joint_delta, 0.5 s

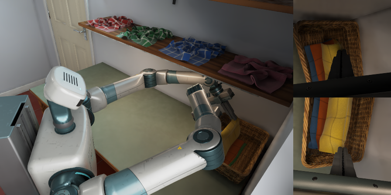R joints 107 -2 -100 76 -102 98 -143, 714 35 942, 45 -35 -82, 48 -68 55, 2. L joints 91 32 -78 66 96 -58 69, 875 152 941, 48 -50 -72, 41 -59 69, 2. Torso joints 542. Base. Camera 208 -546 1647, 19 79 -58, 98 -21 4

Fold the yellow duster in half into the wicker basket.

R496494448421481520428498 L500403506384484515477498 B500500500
